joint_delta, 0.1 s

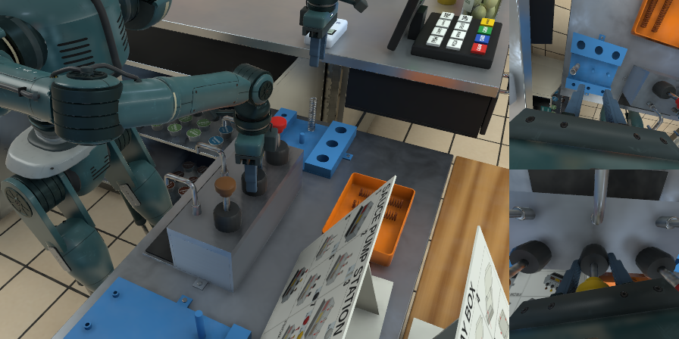R joints 97 10 -108 87 -83 74 59, 455 11 955, 1 0 -100, -28 96 -1, 50. L joints 114 65 -110 100 100 -90 -145, 450 355 1062, -1 -1 -100, 4 -100 1, 34. Torso joints 438. Base. Camera 790 -630 1567, -36 69 -63, 89 45 -1

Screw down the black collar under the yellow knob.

R509494484498508493740490 L498500499501498503501500 T502 B500500500
